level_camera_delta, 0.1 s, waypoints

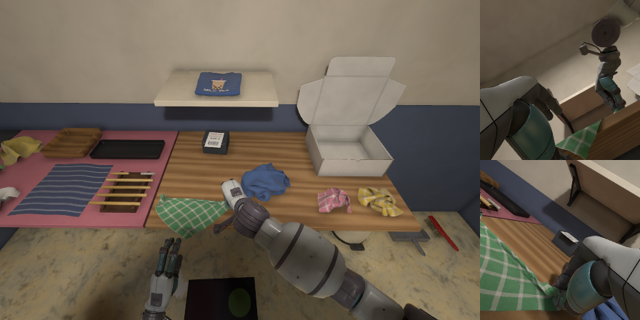R -40 690 510, -9 92 39, -26 -40 88, 0, tips 20 48 154, 31 62 155, 5 61 154. L -216 738 326, 13 12 98, -3 99 -12, 80, tips 21 -8 153, 30 -108 155, 6 -108 154. Base. Head 0 43. Camera 1504, 0 68 73, 100 0 0

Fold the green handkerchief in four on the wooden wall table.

R500500499t503516495i499489496m501496498 L502503501498501500501t500501500i500500500m500499500 B500500500 E499500
